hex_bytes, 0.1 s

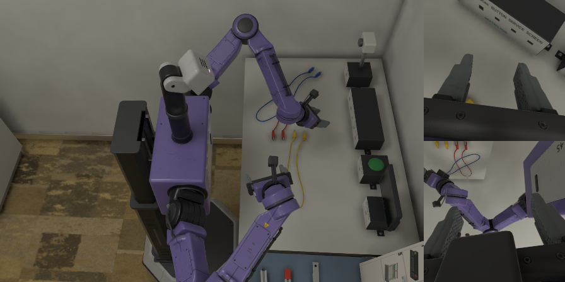R 91 1101 619, -11 64 76, -97 10 -22, 94. L 340 1328 989, 69 65 32, 43 0 -91, 56. Base. Camera 2224, -5 83 56, 100 6 0

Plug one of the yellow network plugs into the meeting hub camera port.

8008008008008008000007B17FA7FE8F07FD719677800800800
